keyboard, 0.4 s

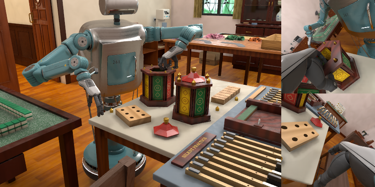R -214 475 1103, 0 100 0, 58 1 -81, 96, tips 15 -12 123, 21 106 124, 4 106 125. L 148 378 1393, -1 100 1, 90 0 43, 25, tips 16 -19 107, 17 -73 108, 6 -45 63. Base. Camera 544, 0 34 94, 100 1 0

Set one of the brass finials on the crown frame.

L> z6 thumb 1 2 0 index -1 -5 -1 middle 0 1 10
